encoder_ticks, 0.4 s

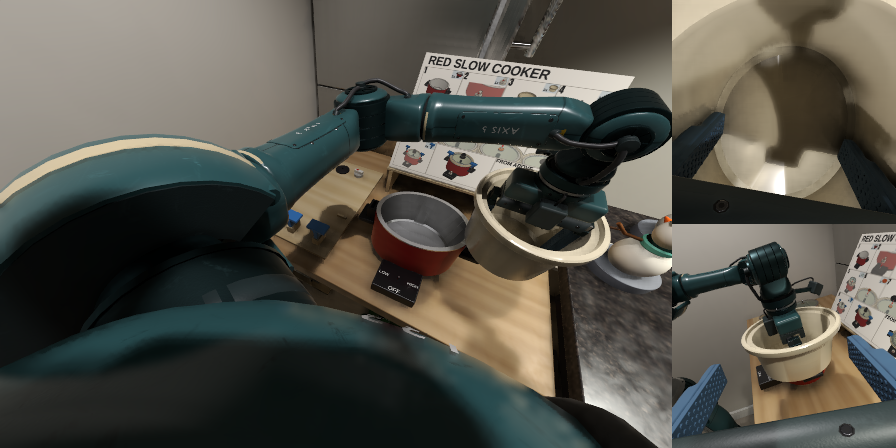R joints 59 27 -13 69 -64 103 -57, 522 -168 341, -17 97 -18, 99 17 0, 110. L joints 87 20 -80 89 -96 99 87, 486 53 182, 6 3 -100, 32 -95 -1, 103. Torso joints 458. Base. Head 50 49. Camera 80 60 503, 42 51 -75, 77 -64 0
2714,2353,1905,2830,1324,3218,1398,110,3041,2275,1140,3062,951,3180,3039,103,458,0,0,2048,2619,2601

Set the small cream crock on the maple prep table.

2713,2353,1905,2833,1325,3217,1399,110,2999,2120,1095,2912,894,3113,3051,110,458,0,0,2048,2619,2601
